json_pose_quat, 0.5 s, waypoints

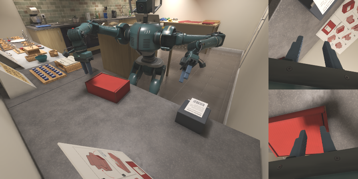R 605 -98 148, 1 14 -99, 0 -99 -14, 30. L 436 423 160, 82 0 -57, 53 37 77, 44. Base. Camera 1038 473 480, -71 -41 -58, -49 87 -1
{"right": {"position": [0.605, -0.098, 0.148], "rotation": [0.068, -0.998, -0.001, -0.003], "gripper": 0.030}, "left": {"position": [0.436, 0.423, 0.160], "rotation": [0.386, 0.497, 0.732, 0.261], "gripper": 0.044}, "base": [0.000, 0.000, 0.000]}

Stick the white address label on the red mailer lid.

{"right": {"position": [0.606, -0.098, 0.148]}, "left": {"position": [0.428, 0.538, 0.140], "rotation": [0.410, 0.647, 0.542, 0.345]}}
